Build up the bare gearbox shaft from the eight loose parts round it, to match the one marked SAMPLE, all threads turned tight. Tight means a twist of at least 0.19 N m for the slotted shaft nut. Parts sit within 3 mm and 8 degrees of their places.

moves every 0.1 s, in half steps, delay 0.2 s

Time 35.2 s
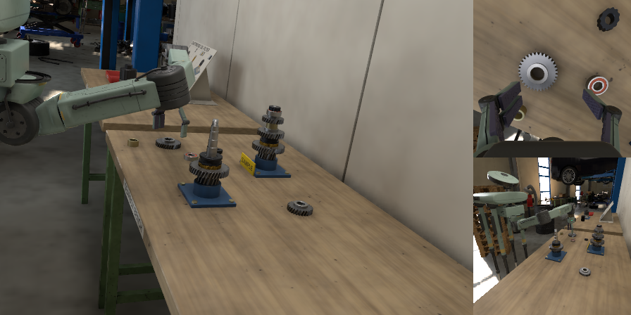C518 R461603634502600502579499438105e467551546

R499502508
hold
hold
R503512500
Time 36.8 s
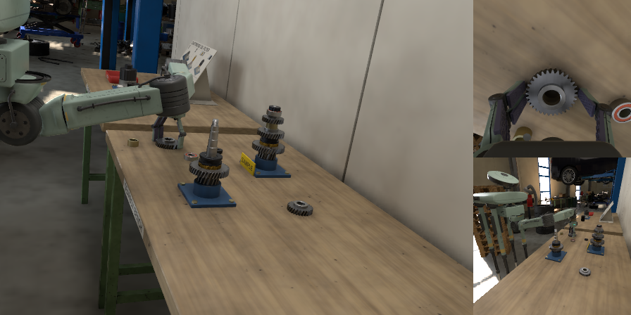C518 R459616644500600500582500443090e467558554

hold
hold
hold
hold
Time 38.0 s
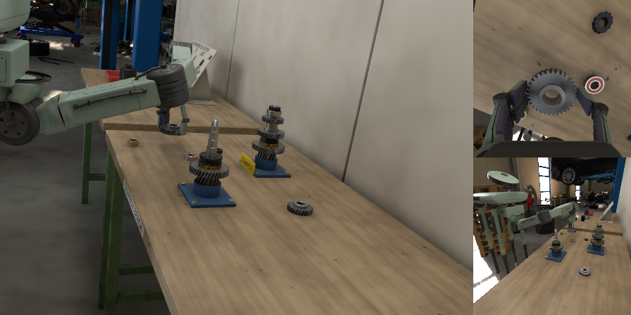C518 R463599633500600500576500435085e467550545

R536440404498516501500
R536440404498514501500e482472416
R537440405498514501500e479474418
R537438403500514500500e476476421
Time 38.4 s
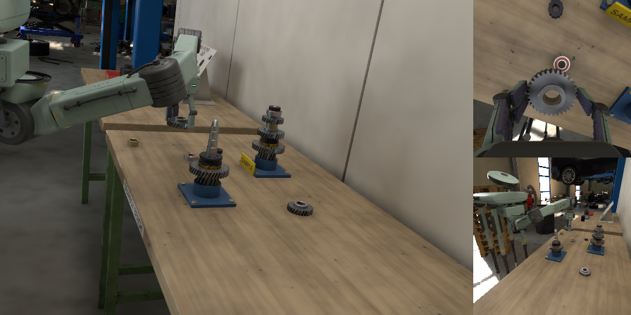C518 R471587613500600500568500427085e466545527

R537438405500514500500e474482425
R539438404499514498500e473482433
R537440405498516501500e472484439
R537438403498516501500e469484441
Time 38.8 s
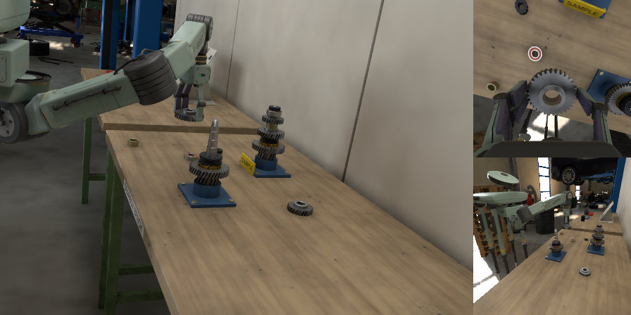C518 R479576594500600501561501421085e461541510

R537440403498516501500e468484447
R539440404499514498500e469486451
R541450400499514498500e469490451
R541462395500516500500e469496451
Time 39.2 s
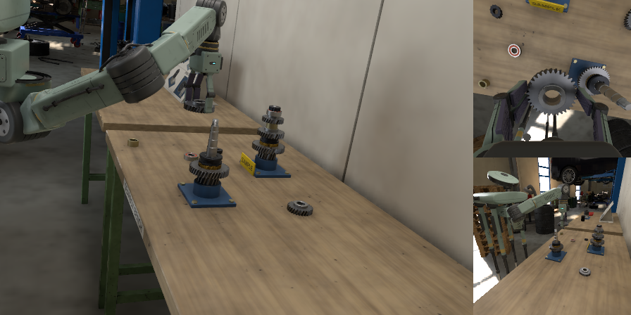C518 R485565576500600500553500415085e455538498

R540482393498516501500e469504448
R537498403500514500500
R530506423499510498500
R521504447499508498500
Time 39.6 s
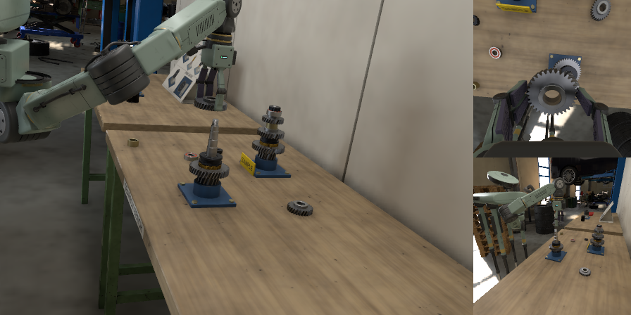C518 R494558553500600500543500410085e449537488

R509500476
hold
hold
hold
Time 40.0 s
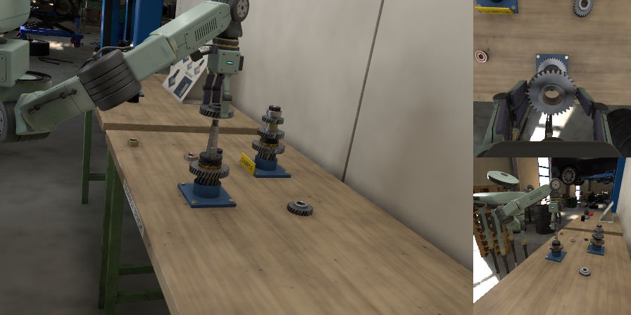C518 R498560544500600500538500408085e446539482

hold
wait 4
R498510501
R498528501
R500550500
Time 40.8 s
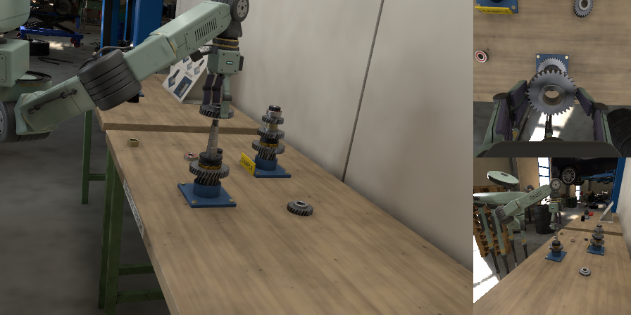C518 R498560544501600500538500408085e446539482

R500562500501500502500
R500568500
R500566500
R500550500
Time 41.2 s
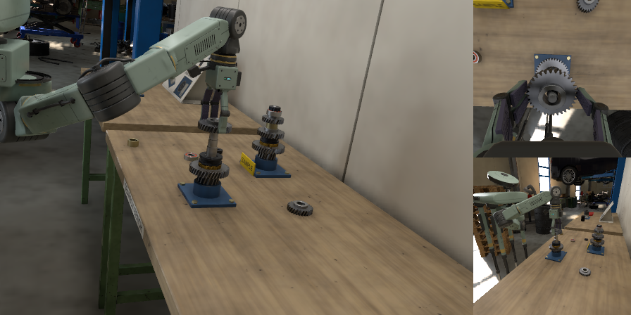C518 R498571544500600500538500408085e447544479

R497534500
R497524500
R500522500e497506492
R500522500e495500494
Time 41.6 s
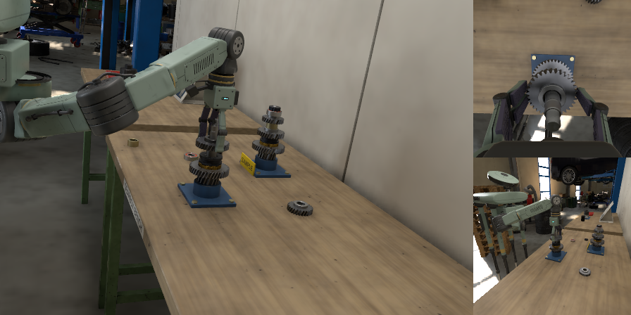C518 R498581544500600500538500408085e447551476

R500518500e491492494
R498508501e493492498
hold
hold
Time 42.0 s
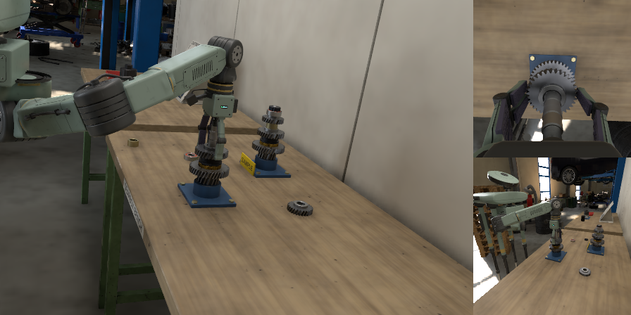C518 R498587544500600500538500408085e446551474

R500500500500500500515
R500498500500502500500
hold
R497496500500498500500
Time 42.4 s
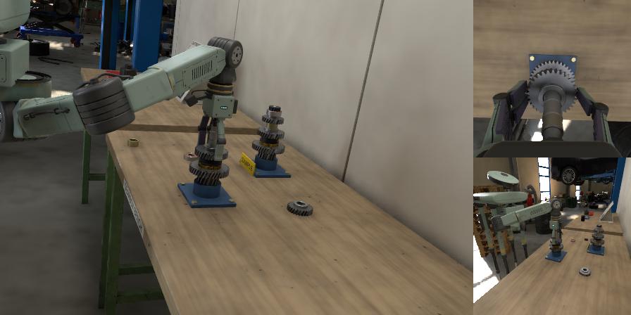C518 R498587544500600500538500408087e446551474

R486492495
R470484487
R446468478
R426456480500498500460
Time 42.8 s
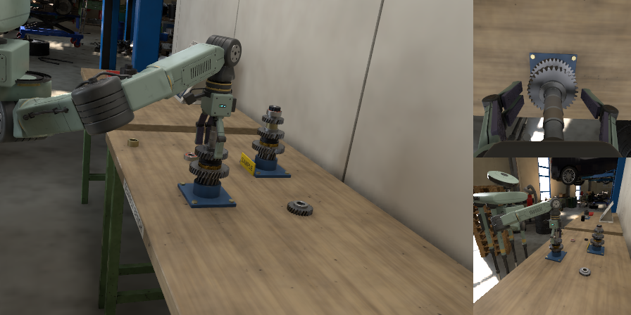C518 R496585543500600500539500408100e445550474

R418470514500488500460
R421494551498478501460
R432516583500472503500e526492528
R440526597500470503500
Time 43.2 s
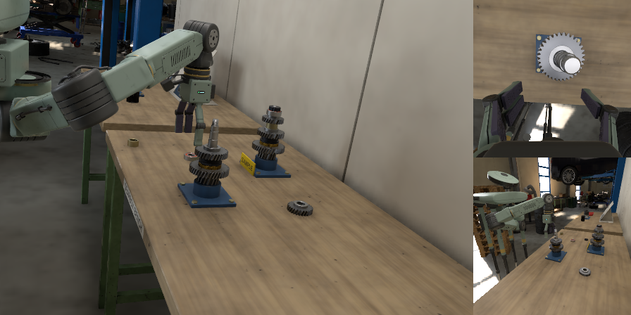C518 R482579543501600500544500410100e439548469

R444528599501470502500
R445530600501470502460
R445530600503470500463
R447528599503470500500e545494571
